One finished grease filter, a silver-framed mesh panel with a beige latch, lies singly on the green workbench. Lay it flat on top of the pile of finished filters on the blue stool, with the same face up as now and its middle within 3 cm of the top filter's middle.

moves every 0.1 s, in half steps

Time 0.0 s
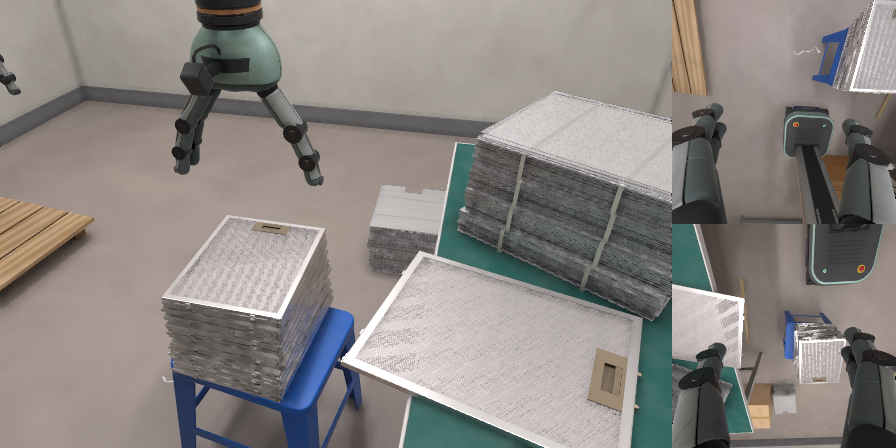C534 R474563377500600500404500527126t500425646i512574647m488574647e499460315 L339573480500600500596500473126t500575645i512426647m488426647e317522404

R498496498t500501500i500499500m500499500 L498498498
R502494500501498494500t500509500i500491500m500491500e495518486
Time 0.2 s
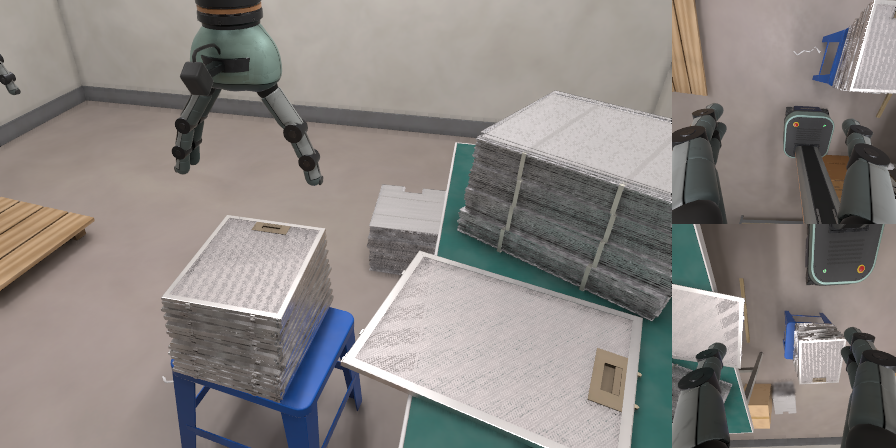C534 R474563377500600500404500527126t500426646i512573647m488573647e499461315 L339573480500600500596500473126t500575645i512426647m488426647e317522404

R508494501503498488500t500512500i500488500m500488500e483546469
R512492503504496480500t500511499i500489499m500489499e470584452
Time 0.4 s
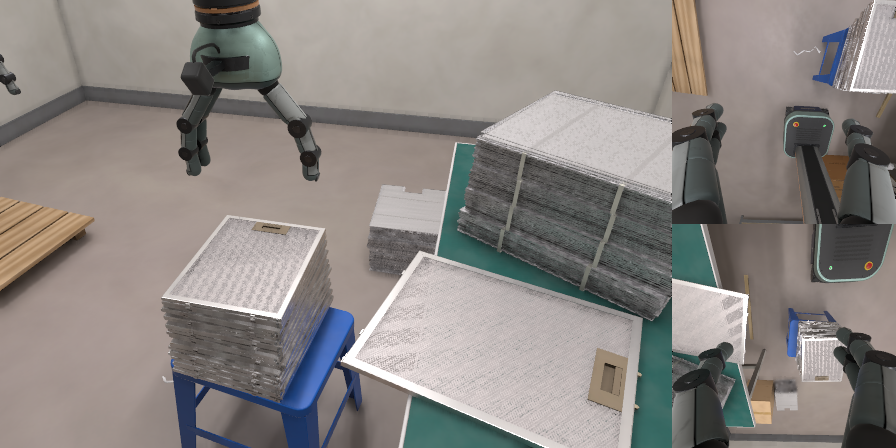C534 R476562378505600501403505526111t500435646i512563647m488563647e497465312 L339573480500600500596500473126t500575645i512426647m488426647e317522404

R517490507504496472500t500508499i500490499m500490499e451614446
R521488510503498466500t500506500i500489500m500489500e432634452
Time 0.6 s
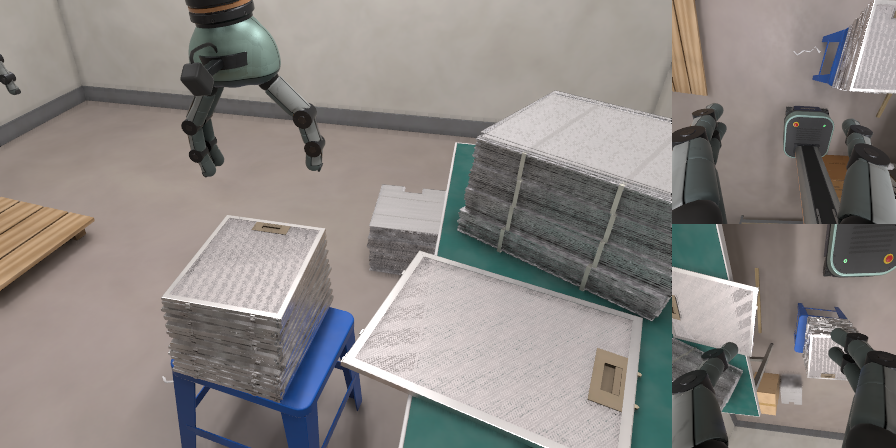C534 R478561379516599503404515524100t500440645i512557646m488557646e493475306 L339573480500600500596500473126t500575645i512426647m488426647e317522404

R523488512501498464500t500506500i500488500m500488500
R525486514499500462500t500506500i500488500m500488500
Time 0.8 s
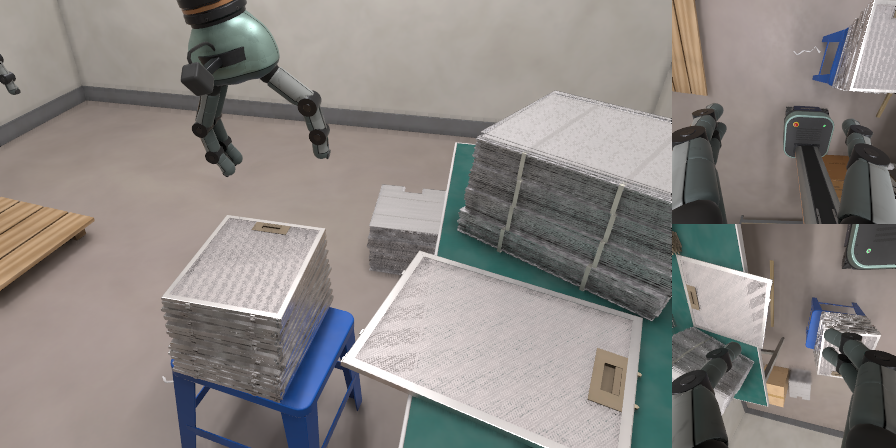C534 R481560380528596503407527524089t500444646i512550647m488550647e485489302 L339573480500600500596500473126t500575645i512426647m488426647e317522404

R523486514499502460500t500507500i500488500m500488500
R523486514499502460500t500508500i500488500m500488500
